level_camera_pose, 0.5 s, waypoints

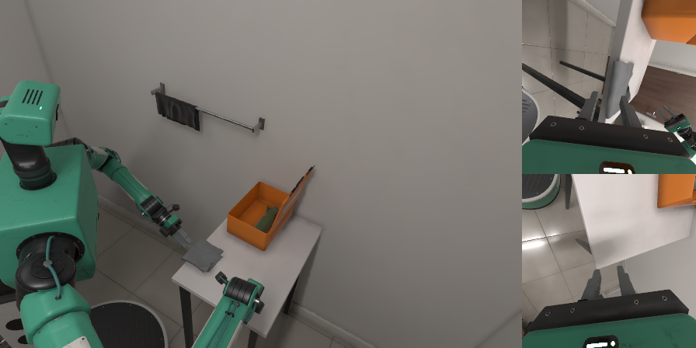R 66 902 500, 21 90 37, 43 -43 80, 31. L -208 1042 839, 74 53 -42, 47 -85 -24, 42. Base. Camera 1063, 6 61 79, 99 -10 0
R517725375521590537543457580031 L448761460574553458547415476042 B500500500

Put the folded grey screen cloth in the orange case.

L453764457579542456538409481042
